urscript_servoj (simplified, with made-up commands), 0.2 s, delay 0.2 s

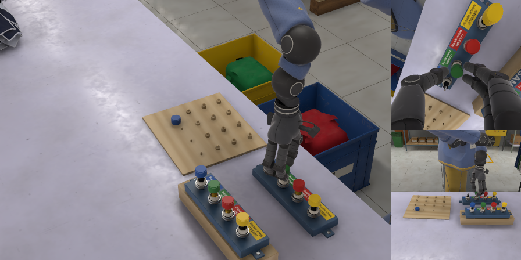R joints -33 122 29 119 -69 20 152, 616 -471 995, 0 1 -100, 98 -20 -1, 32, tips 0 -27 177, 15 27 179, -15 26 178. Torso joints 626. Base. Camera 1848 -162 2124, -71 -32 -62, -38 92 -4
servoj([-0.5698, 2.1380, 0.5082, 2.0853, -1.2070, 0.3424, 2.6504])
rq_move(202)
set_thumb([0.000, -0.027, 0.177])
set_index([0.015, 0.027, 0.179])
set_middle([-0.015, 0.026, 0.178])
set_torso([0.626])
set_base([0.000, 0.000, 0.0000])

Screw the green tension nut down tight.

servoj([-0.5262, 2.1857, 0.4208, 2.0874, -1.1343, 0.3594, 1.9182])
set_index([0.015, 0.026, 0.179])
set_middle([-0.015, 0.027, 0.178])
